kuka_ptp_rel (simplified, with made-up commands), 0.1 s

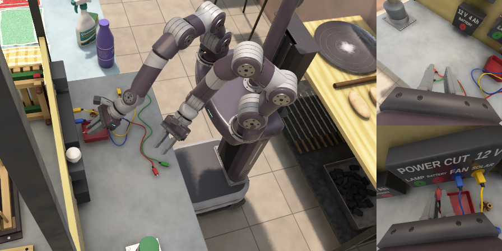R joints -27 28 43 68 85 -19 116, 608 12 107, 71 -1 -71, -1 -100 0, 13. L joints -29 -19 65 116 76 -37 154, 381 164 126, 62 33 -71, 47 -88 0, 27. Torso joints 672. Base. Camera 669 806 1324, -29 -49 -82, -94 31 14

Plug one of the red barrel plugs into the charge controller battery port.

R: PTP_REL {A1 0.23, A2 0.91, A3 -1.11, A4 -0.12, A5 0.73, A6 0.17, A7 -0.95}
R: GRIP(0.0)
